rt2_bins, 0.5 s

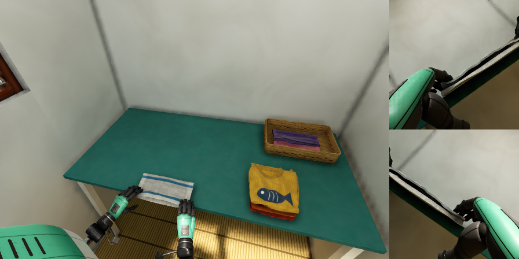R 569 -124 783, 81 26 -53, 50 17 85, 81, tips 15 -1 125, 21 95 126, 4 96 126, -13 93 122, -28 95 107. L 569 120 781, 81 -26 -53, -50 16 -85, 80, tips 15 -1 125, 21 -95 126, 4 -96 126, -12 -94 122, -27 -91 108. Base. Camera 146 -350 1651, 74 26 -62, 31 -95 -4

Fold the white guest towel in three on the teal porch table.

0 131 129 132 128 128 128 75 128 132 128 128 123 128 128 123 128 128 124 128 128 123 129 130 127 132 128 128 128 75 128 124 128 128 133 128 128 135 128 128 133 128 128 132 130 128 128 128
